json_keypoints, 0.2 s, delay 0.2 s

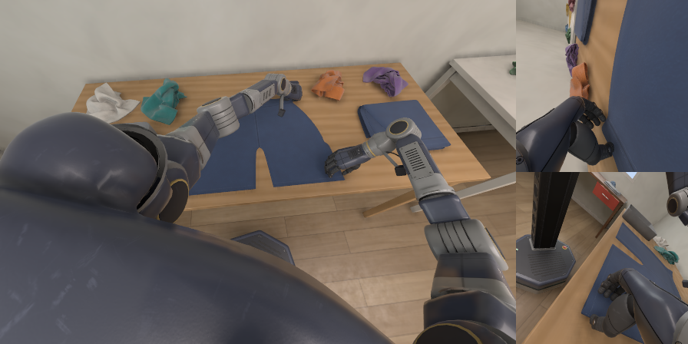R 500 -100 818, -1 0 -100, -57 82 0, 40, tips 15 19 124, 21 74 125, 4 75 126, -12 75 122, -27 77 109. L 788 236 818, 47 39 -79, -60 80 4, 39, tips 15 -20 124, 21 -74 125, 4 -74 125, -12 -75 122, -28 -77 109. Base. Head 29 63. Camera 91 30 1420, 40 22 -89, 48 -88 0
{"right": {"points": [500.3, -99.5, 937.8, 516.7, -124.5, 817.7, 482.4, -75.1, 817.8], "thumb": [15.1, 19.2, 124.3], "index": [21.0, 74.2, 125.1], "middle": [4.0, 74.6, 125.5], "ring": [-12.4, 75.2, 121.8], "little": [-27.2, 77.0, 109.3]}, "left": {"points": [731.5, 189.4, 913.2, 770.0, 260.2, 819.5, 805.6, 212.7, 817.0], "thumb": [14.8, -19.8, 124.2], "index": [20.8, -74.3, 125.0], "middle": [4.1, -74.1, 125.1], "ring": [-12.4, -74.9, 121.7], "little": [-27.6, -77.2, 109.3]}, "base": [0.0, 0.0, 0.000], "head": [0.498, 1.100]}

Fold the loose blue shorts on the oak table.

{"right": {"points": [499.9, -99.5, 933.3, 516.9, -125.1, 813.5, 482.4, -75.5, 813.2], "thumb": [15.2, 18.9, 124.3], "index": [20.9, 74.5, 124.9], "middle": [4.1, 75.2, 125.0], "ring": [-12.5, 75.0, 121.7], "little": [-27.2, 76.4, 109.3]}, "left": {"points": [730.9, 189.7, 909.4, 769.3, 260.8, 815.8, 805.1, 213.0, 813.3], "thumb": [15.4, -19.7, 124.3], "index": [20.9, -74.6, 125.1], "middle": [4.1, -74.2, 125.2], "ring": [-12.4, -74.8, 121.6], "little": [-27.4, -77.2, 109.3]}, "base": [0.0, 0.2, 0.000]}
